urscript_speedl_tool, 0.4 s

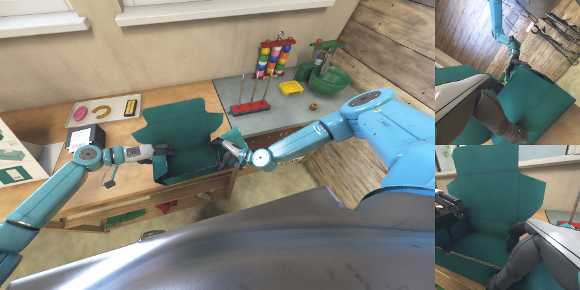R -15 555 295, -69 72 -10, -27 -12 95, 96, tips 16 -10 122, 27 109 122, 0 114 121. L -223 524 281, 37 87 33, -86 46 -22, 87, tips 16 5 124, 21 -97 125, 4 -97 125. Base. Head -15 57. Camera 609, 0 84 54, 100 0 0

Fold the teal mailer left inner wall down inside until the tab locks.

speedl(in_tool([0.000, 0.000, 0.000, 0.00, 0.00, 0.00]), a=5) # right
rq_move(12) # right
set_thumb([-0.002, -0.003, -0.001]) # right
set_index([0.000, 0.000, 0.000]) # right
set_middle([0.000, 0.000, 0.000]) # right
speedl(in_tool([-0.004, -0.034, 0.007, -0.05, -0.01, 0.01]), a=5) # left
rq_move(60) # left
set_thumb([-0.001, -0.006, 0.002]) # left
set_index([0.000, 0.000, 0.000]) # left
set_middle([0.000, 0.000, 0.000]) # left
set_base([0.000, 0.000, 0.000])
set_head([0.00, 0.00])
